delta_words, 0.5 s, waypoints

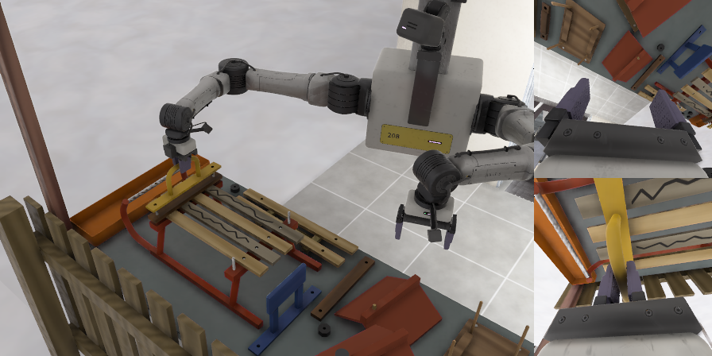R -278 1010 1359, 0 100 -1, 76 0 -65, 15. L 330 862 889, 0 100 0, -95 0 32, 94. Base. Camera 1298, -1 62 79, 100 2 0

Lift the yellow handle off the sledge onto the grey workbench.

R right 18 up 32 near 157 ccw 32 close 7 L right 0 B500500500
